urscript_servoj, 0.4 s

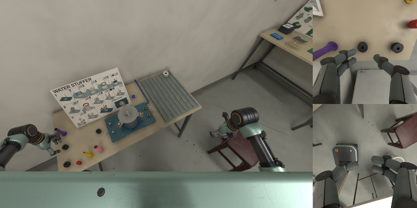R joints -13 31 116 31 -98 99, 350 -346 970, 1 0 -100, 7 -100 0, 26, tips 0 -22 130, 12 21 131, -12 21 131. L joints -13 52 71 57 -65 8, 315 594 873, 0 0 -100, -91 -41 0, 40, tips 0 29 146, 12 -28 146, -12 -28 147. Torso joints 906. Base. Head 0 57. Camera 121 1 1654, 54 0 -84, 0 -100 0
servoj([-0.2310, 0.5478, 2.0170, 0.5408, -1.7141, 1.7273]) # right
rq_move(202) # right
set_thumb([0.000, -0.022, 0.130]) # right
set_index([0.012, 0.021, 0.131]) # right
set_middle([-0.012, 0.021, 0.131]) # right
servoj([-0.2334, 0.9020, 1.2311, 1.0020, -1.1354, 0.1341]) # left
rq_move(174) # left
set_thumb([0.000, 0.029, 0.146]) # left
set_index([0.012, -0.028, 0.146]) # left
set_middle([-0.012, -0.028, 0.147]) # left
set_torso([0.906])
set_base([0.000, 0.000, 0.0000])
set_head([0.0007, 1.0010])

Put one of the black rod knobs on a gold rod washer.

servoj([-0.2302, 0.5472, 2.0160, 0.5406, -1.7144, 1.7269]) # right
set_thumb([0.000, -0.023, 0.130]) # right
servoj([-0.1620, 0.8449, 1.1615, 0.9455, -1.1479, 0.0852]) # left
rq_move(173) # left
set_thumb([0.000, 0.030, 0.146]) # left
set_base([0.000, 0.000, 0.0002])
